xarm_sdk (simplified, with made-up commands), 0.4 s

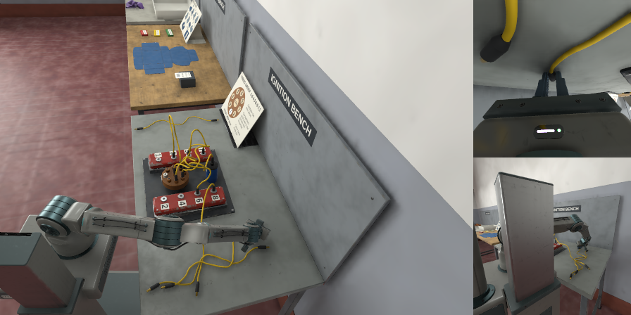R 210 -750 16, 58 -34 -74, 50 86 0, 14. Base. Camera -518 -511 1210, 70 -8 -71, -3 -100 9
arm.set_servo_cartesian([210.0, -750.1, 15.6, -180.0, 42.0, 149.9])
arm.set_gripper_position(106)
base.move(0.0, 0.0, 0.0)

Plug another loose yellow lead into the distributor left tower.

arm.set_servo_cartesian([211.3, -750.8, 29.4, -180.0, 41.8, 149.8])
arm.set_gripper_position(0)
base.move(0.0, -0.1, 0.0)
